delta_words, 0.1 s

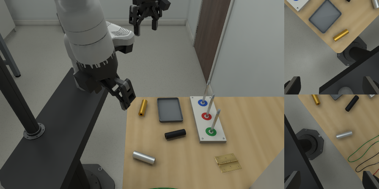R -76 364 369, 9 98 16, 80 2 -60, 85. L 16 376 733, 0 99 -16, -70 -11 -70, 85. Camera 703, 0 70 72, 100 0 0

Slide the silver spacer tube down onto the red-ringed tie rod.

R right 2 tipaway 3 ccw 1 tipright 6 close 29 L right 0
